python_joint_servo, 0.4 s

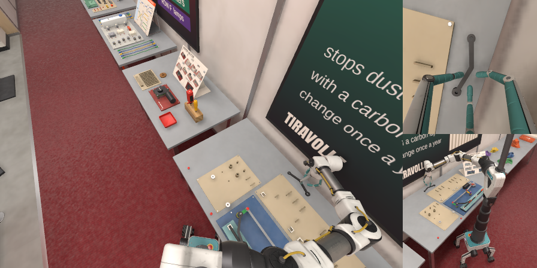R joints 55 65 -75 70 82 -69 71, 520 -615 24, -1 0 -100, 40 -92 0, 35, tips 0 -24 200, 21 12 199, -20 12 200. Torso joints 477. Base. Camera 47 -3 1180, 55 8 -83, 13 -99 -1
arm.servo_j([0.961, 1.131, -1.316, 1.218, 1.426, -1.203, 1.247])
arm.gripper.move(0.035)
arm.move_thumb(0.000, -0.024, 0.200)
arm.move_index(0.021, 0.012, 0.199)
arm.move_middle(-0.020, 0.012, 0.200)
torso.move(0.477)
base.move(0.000, 0.000, 0.000)

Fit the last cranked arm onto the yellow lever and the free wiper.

arm.servo_j([0.941, 1.119, -1.316, 1.206, 1.423, -1.175, 1.247])
arm.gripper.move(0.036)
arm.move_middle(-0.021, 0.012, 0.200)
